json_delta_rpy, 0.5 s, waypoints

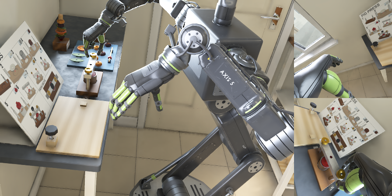R 417 -326 120, -1 0 -100, 95 32 -1, 22, tips 15 21 124, 15 73 125, 6 43 74, -10 41 66, -21 39 59. L 406 358 325, 0 0 -100, -100 0 0, 96, tips 15 12 123, 21 -106 124, 4 -106 125, -13 -107 122, -28 -104 102. Base. Camera 613 987 806, -28 -78 -56, -96 26 13

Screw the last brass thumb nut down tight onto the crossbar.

{"right": {"position": {"x": 0.4, "y": -0.7, "z": 0.0}, "rotation": {"roll": 0.0, "pitch": 0.1, "yaw": -13.7}, "grip": 0.13, "thumb": {"thumb_x": 0.0, "thumb_y": 4.8, "thumb_z": 0.1}, "index": {"index_x": 0.2, "index_y": -10.1, "index_z": 0.2}, "middle": {"middle_x": 0.4, "middle_y": 0.0, "middle_z": 0.0}, "ring": {"ring_x": -0.1, "ring_y": 0.0, "ring_z": -0.4}, "little": {"little_x": -0.4, "little_y": 0.0, "little_z": -0.7}}, "left": {"position": {"x": 0.3, "y": -0.2, "z": 0.0}, "rotation": {"roll": -0.1, "pitch": 0.0, "yaw": 0.0}}}
